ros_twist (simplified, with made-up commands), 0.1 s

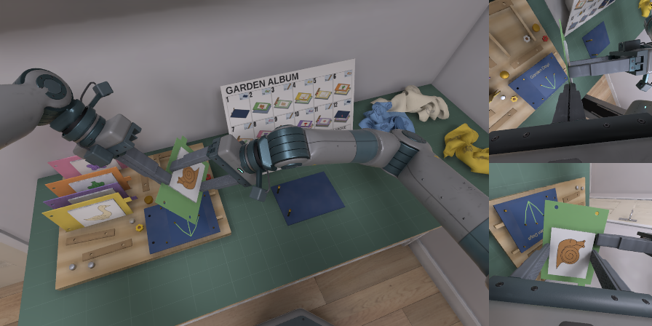R 588 188 985, 35 75 -57, 24 51 82, 89. L 574 244 1029, -24 -52 -82, -34 -75 57, 1. Base. Camera 232 176 1522, 54 -19 -82, -32 -95 1

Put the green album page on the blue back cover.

right_twist: {linear: {x: 0.000, y: 0.000, z: 0.000}, angular: {x: 0.00, y: 0.00, z: 0.00}}
right_gripper: {position: 0.070}
left_twist: {linear: {x: 0.002, y: -0.003, z: -0.006}, angular: {x: 0.02, y: 0.01, z: 0.02}}
left_gripper: {position: 0.016}
cmd_vel: {linear: {x: 0.000, y: 0.000}, angular: {z: 0.00}}
